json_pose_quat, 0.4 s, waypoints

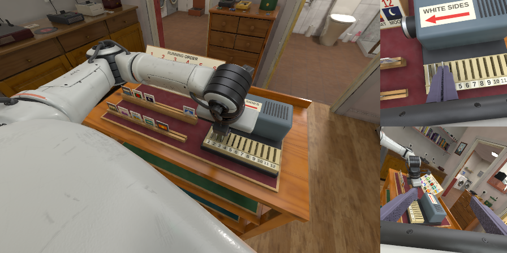R 379 -229 356, 37 92 -7, 86 -32 41, 128. L 445 159 88, 44 10 -89, 22 -97 0, 1. Base. Head 39 49. Camera 131 49 465, 51 41 -75, 63 -78 0
{"right": {"position": [0.379, -0.229, 0.356], "rotation": [0.253, -0.507, -0.527, -0.633], "gripper": 0.128}, "left": {"position": [0.445, 0.159, 0.088], "rotation": [0.026, -0.967, -0.110, -0.230], "gripper": 0.001}, "base": [0.000, 0.000, 0.000], "head": [0.676, 0.850]}

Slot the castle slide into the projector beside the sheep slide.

{"left": {"position": [0.445, 0.159, 0.082], "gripper": 0.016}, "head": [0.675, 0.850]}
